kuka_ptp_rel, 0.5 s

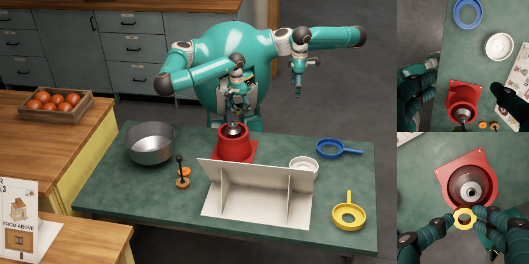R joints 111 44 -65 125 101 -95 -121, 329 -26 971, 0 -1 -100, -68 -74 0, 23, tips 0 -20 144, 12 21 146, -12 20 146. L joints 108 80 -51 121 -62 105 60, 379 210 1074, -2 -4 -100, 98 -20 -1, 76, tips 0 47 145, 12 -46 147, -12 -46 146. Torso joints 423. Base. Camera 1942 -259 2101, -80 3 -60, 10 99 -9

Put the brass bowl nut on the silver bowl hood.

R: PTP_REL {A1 -0.03, A2 -0.02, A3 -0.02, A4 -0.07, A5 -0.03, A6 -0.01, A7 -0.06}
R: GRIP(8.5)
L: PTP_REL {A1 -3.12, A2 -0.80, A3 -1.85, A4 3.78, A5 -5.06, A6 -2.02, A7 0.94}
L: GRIP(76.5)
